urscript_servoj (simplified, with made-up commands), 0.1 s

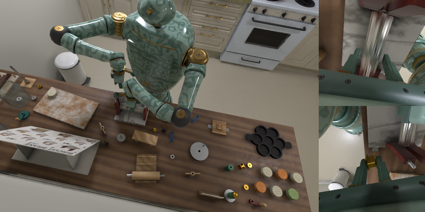R joints 107 30 -101 140 121 -97 16, 281 -97 146, 0 -2 -100, 85 53 -1, 21. L joints 88 19 -95 119 112 -105 65, 338 29 81, 0 0 -100, -93 -36 0, 50. Torso joints 341. Base. Camera 728 361 1014, -45 -19 -87, -51 85 8
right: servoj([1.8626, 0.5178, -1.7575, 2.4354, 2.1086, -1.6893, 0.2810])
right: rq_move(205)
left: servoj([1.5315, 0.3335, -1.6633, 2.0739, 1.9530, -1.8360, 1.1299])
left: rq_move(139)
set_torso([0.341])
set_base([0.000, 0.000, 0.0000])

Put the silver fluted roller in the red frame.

right: servoj([1.8635, 0.5175, -1.7571, 2.4359, 2.1096, -1.6892, 0.2816])
right: rq_move(255)
left: servoj([1.6166, 0.3354, -1.6397, 2.0955, 2.0534, -1.8474, 1.1474])
set_base([0.000, 0.000, 0.0001])
